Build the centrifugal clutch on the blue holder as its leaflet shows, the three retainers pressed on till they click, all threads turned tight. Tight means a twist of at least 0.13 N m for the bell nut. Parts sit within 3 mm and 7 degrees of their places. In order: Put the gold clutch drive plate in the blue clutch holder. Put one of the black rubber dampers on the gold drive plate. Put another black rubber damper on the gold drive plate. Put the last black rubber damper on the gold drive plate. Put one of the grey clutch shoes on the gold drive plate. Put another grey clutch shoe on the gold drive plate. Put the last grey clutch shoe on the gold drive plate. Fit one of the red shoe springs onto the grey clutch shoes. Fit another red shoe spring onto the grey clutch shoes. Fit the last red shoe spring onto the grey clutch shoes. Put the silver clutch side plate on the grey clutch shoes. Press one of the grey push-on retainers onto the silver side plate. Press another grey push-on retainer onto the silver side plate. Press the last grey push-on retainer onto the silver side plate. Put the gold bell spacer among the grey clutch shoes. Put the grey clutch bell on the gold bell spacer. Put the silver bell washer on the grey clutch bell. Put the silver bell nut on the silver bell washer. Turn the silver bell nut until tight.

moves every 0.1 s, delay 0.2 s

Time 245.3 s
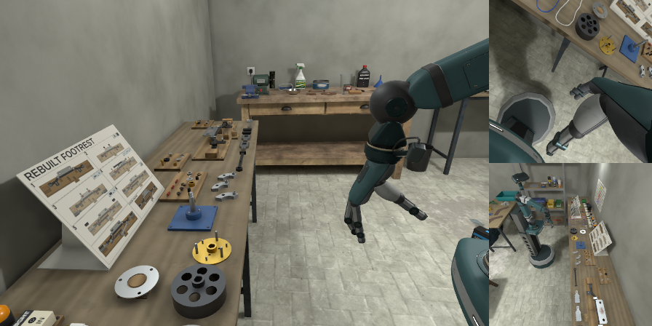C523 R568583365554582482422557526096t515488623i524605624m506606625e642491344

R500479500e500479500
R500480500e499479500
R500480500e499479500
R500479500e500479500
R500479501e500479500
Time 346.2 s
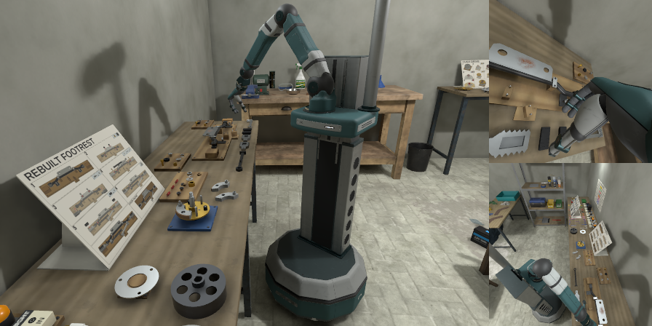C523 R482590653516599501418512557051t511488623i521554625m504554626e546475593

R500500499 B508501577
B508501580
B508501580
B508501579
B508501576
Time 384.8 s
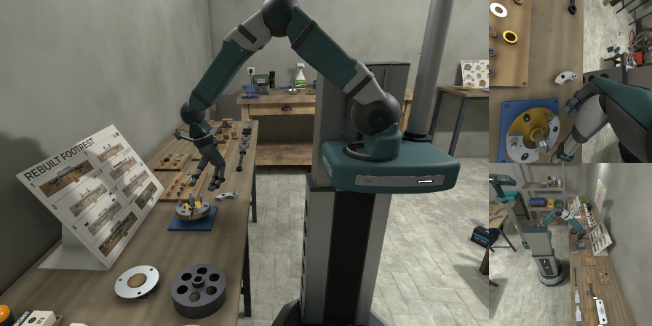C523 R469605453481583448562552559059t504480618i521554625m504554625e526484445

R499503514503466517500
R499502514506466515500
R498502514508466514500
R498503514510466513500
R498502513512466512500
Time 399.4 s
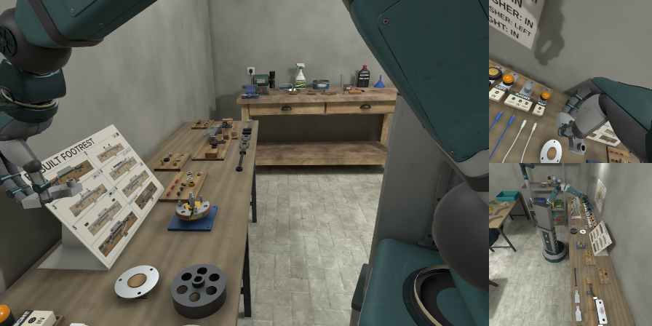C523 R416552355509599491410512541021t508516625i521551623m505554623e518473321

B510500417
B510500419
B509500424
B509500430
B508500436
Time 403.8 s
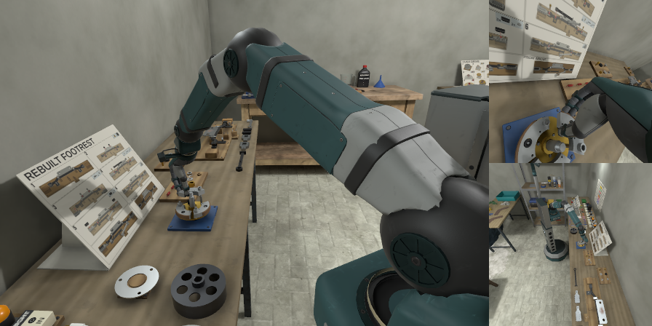C523 R446607450505599489447512584021t508516625i521551623m505554623e505508369

R500505500
R500505500
R501506500
R501506500
R500505500
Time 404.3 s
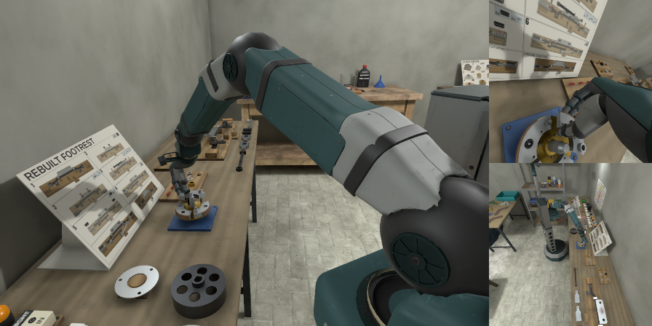C523 R446610450505599489447512584021t508516625i521551623m505554623e505509370

R500505500
R500505500
R501505500
R500505500
R500504500
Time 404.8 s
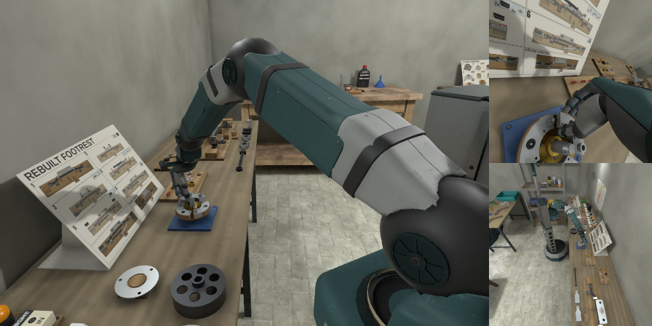C523 R446613450505599489447512584021t508516625i521551623m505554623e504511371

hold
hold
Rt505507500i500503502m500499500
Rt508487500
Rt508483499i500504502m500499500
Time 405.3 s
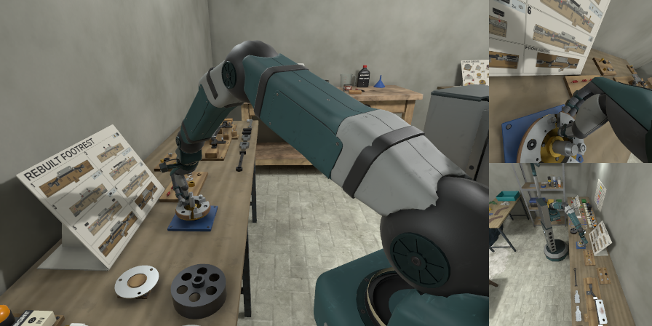C523 R446614450505599489447512584021t509516625i522552624m505554623e504512371

Rt508484499i501503501m500497498
R501501499t505487499i501500500
Rt499496499i500499499m499500500
Rt494507499i499498499m500501502
Rt489508499m499503503
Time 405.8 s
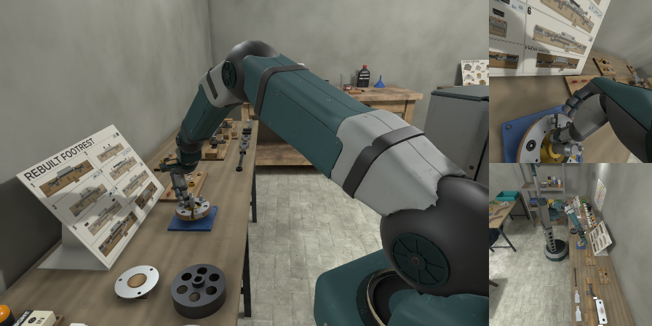C523 R446614450505599489447512584038t519500625i522555625m505552622e504512371

Rt487507499m500503503
Rt487503499
Rt488501499m500500499
Rt492499499m500498498
R500499498t499496500
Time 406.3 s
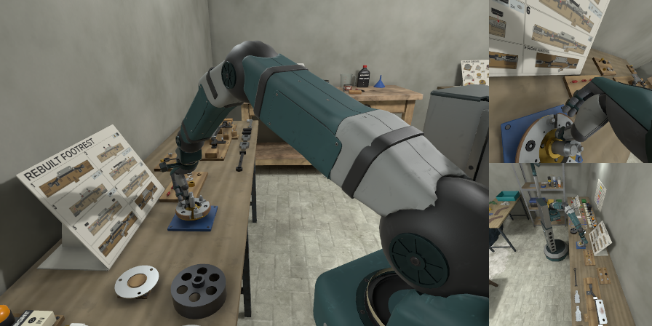C523 R446614450505599489447512584027t508512624i521554625m505556626e504512371

R500493498t507495500
R500485498
R500477498t506495500
R499474499t505497500
R499477500t504498500
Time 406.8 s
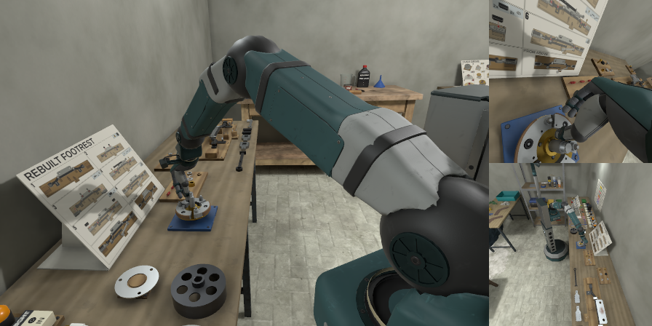C523 R447608450505599489447512584029t513509624i521554625m505554624e505509370

R499481500t498499500
R500490499t495500500m500500501
R500496500t494501500
Ri500501501
hold
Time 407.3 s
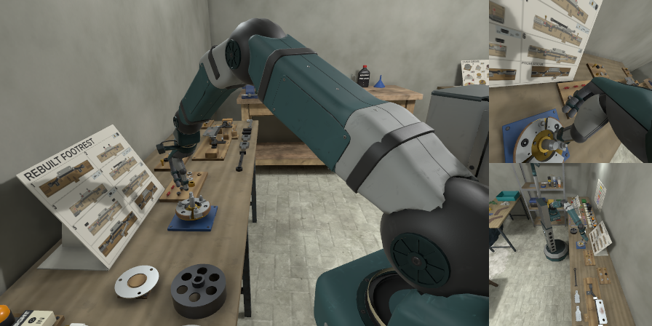C523 R447600450505599489447512584031t511508624i521554625m505554625e506505368

hold
Rt500498501i500507502m500498498
Rt502491501i499524503m500489485
Rt503485500i496540501m501485466
Rt505483498i495542496m500492457
Rt504487498i495530495m500500469
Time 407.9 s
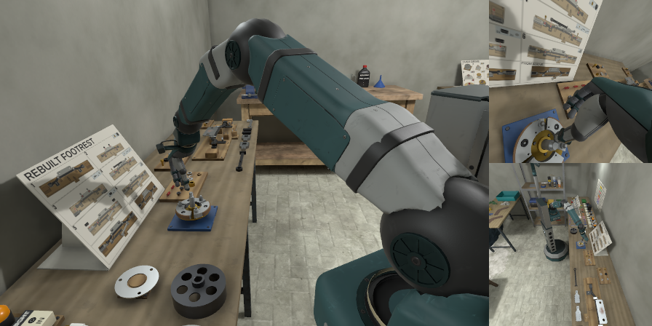C523 R446600450505599489447512584044t512500625i521576629m505543609e506505368

Ri498514496m501504483
Ri499505498m501502494
Ri499501499m501501496
Ri499501500
hold
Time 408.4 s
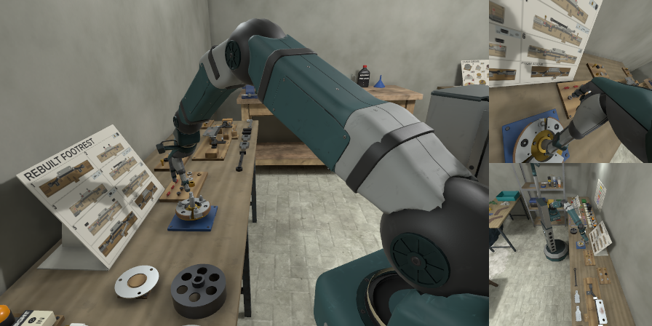C523 R446600450505599489447512584072t515487623i516605623m506544575e506505368

R498499504500504503500t500512502i500483500
R494496511501510508500i500482499
R490494520501517513500t500513501i500485496
R487493527501523518500t500509497i501486483
R485499530501525521500t500509492i501489485
R484509530500524523500t500511485i501490489
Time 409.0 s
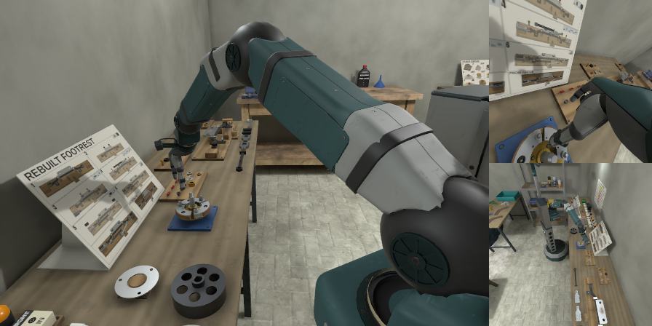C523 R443599456489599490463505593049t515501625i516587622m506544574e506508370

R486523527500521521500t500510485i500496497
R488535522500517518500t501512489i500495500
R491538517500513515500t500505497i500498499
R493533513501510512500t500508499i501491497m500500498
R496525510501507509500t500504499i500499500m500499500
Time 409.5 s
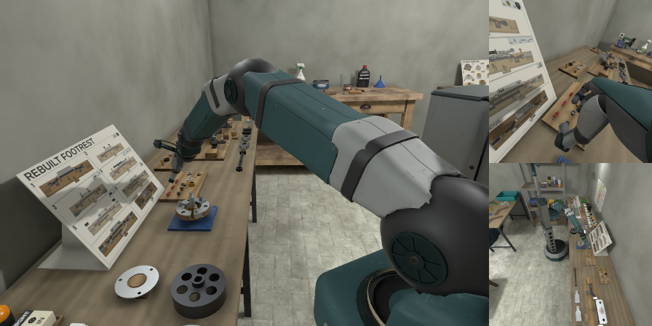C523 R434606469455589499497499600028t516516609i517574608m506544574e504521375

R498518507501505506500t500499499i500498500
R499510504500503504500t501508497i501492498m500500499
Rt500499499i500499500m500501500
R500501500t501507497i501495498m500500498
Rt500498501i499506502m500500502
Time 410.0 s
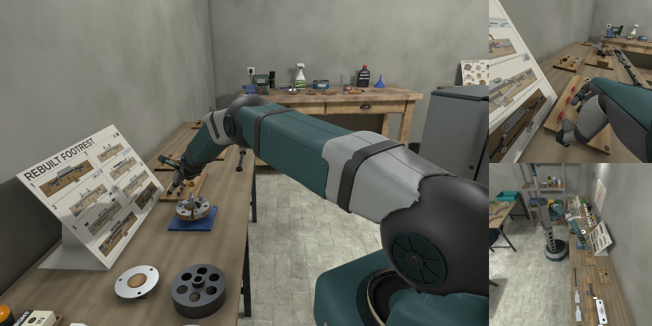C523 R431618475442581506510500600015t516524606i518565606m506543573e503535377

hold
Rt500497501
hold
Ri500501500
hold
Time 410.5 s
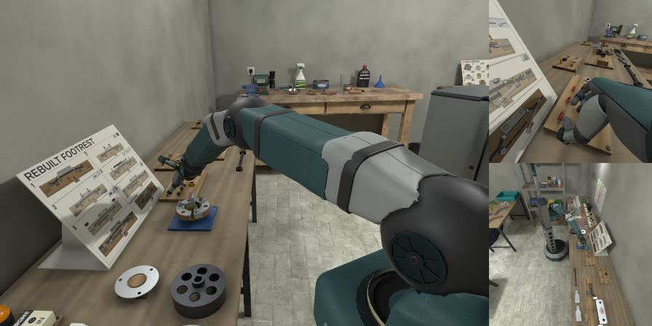C523 R431618475442581506510500600019t517523606i517571608m506543575e503535377

hold
R497504500
R493508501500499500500
R491510501
R491509501500499500500
R493507501
R495505501501499500500
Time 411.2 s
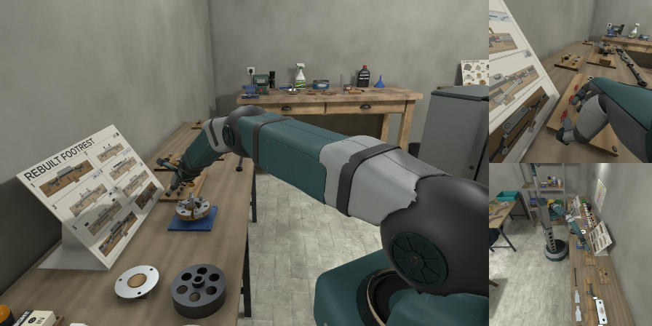C523 R428622475442581505509500600019t517523606i517571608m506543575e502542377

R497503500
R499501500
hold
hold
Rt501505500i501495500
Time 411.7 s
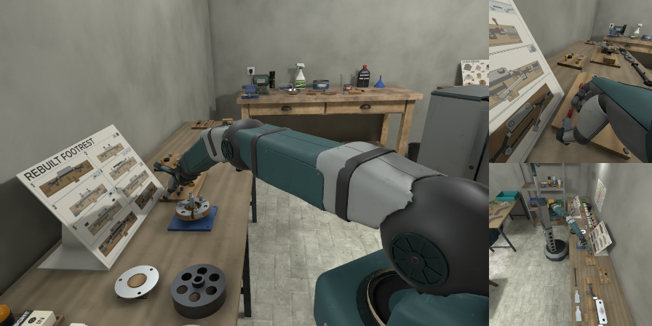C523 R426624475442581505508500600019t517523606i517571608m506543575e501545377

hold
Ri500495500
Rt500502500i500496500
Rt499499499i500498499m500500499
Rt500502499i501496498m500500497
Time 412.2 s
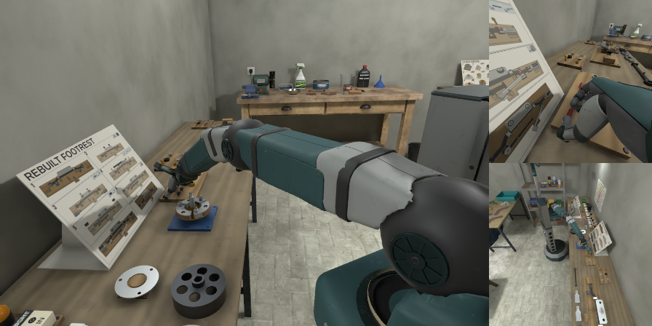C523 R426624475442581505508500600014t518526607i517567608m506543575e501545377

Rt500503498i501495497
Rm500500497
Rt500505498i501494498m500500497
Rm500500497
Rm500500497
hold
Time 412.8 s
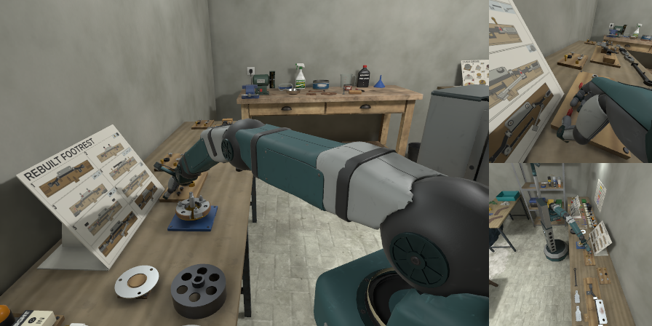C523 R426624475442581505508500600014t518526607i518566608m506544570e501545377

R500498500m500500497
R500497500
R500495500m500500497
R500492500
R503487497m500501497
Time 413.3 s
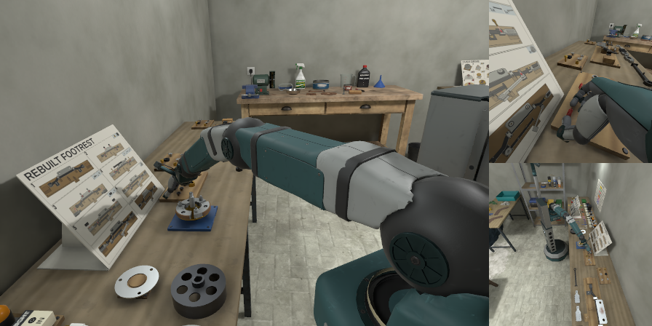C523 R426623475442581505508500600014t518526607i518566608m506544566e501544377

R506483493
R510479487
R513476482499500499500
R515474480
R515475480500499498500
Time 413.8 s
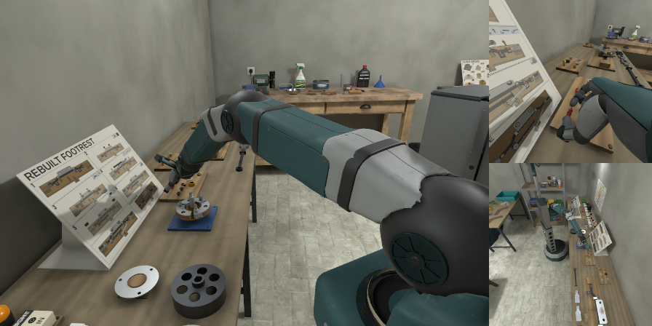C523 R431613470442581505508500600014t518526607i518566608m506545563e503527375

R515476479
R515475479
R515475479499500499500
R516476478499499498500
R516479477
